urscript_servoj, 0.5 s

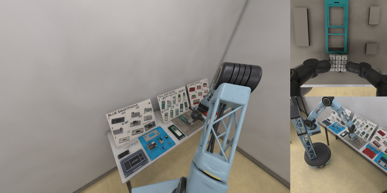R joints 39 37 0 107 18 31 17, 609 -384 860, 18 6 -98, 33 -94 1, 27, tips 0 -27 158, 30 120 160, 0 23 160, -30 118 163. Torso joints 465. Base. Camera 28 189 1635, 82 -13 -56, -16 -99 0
servoj([0.6812, 0.6425, 0.0053, 1.8712, 0.3093, 0.5417, 0.2952])
rq_move(210)
set_thumb([0.000, -0.027, 0.158])
set_index([0.030, 0.120, 0.160])
set_middle([0.000, 0.023, 0.160])
set_ring([-0.030, 0.118, 0.163])
set_torso([0.465])
set_base([0.000, 0.000, 0.0000])

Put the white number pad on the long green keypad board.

servoj([0.4642, 0.5316, -0.0954, 2.0907, 0.2261, 0.4792, 0.4608])
rq_move(213)
set_thumb([0.000, -0.026, 0.158])
set_ring([-0.030, 0.122, 0.159])
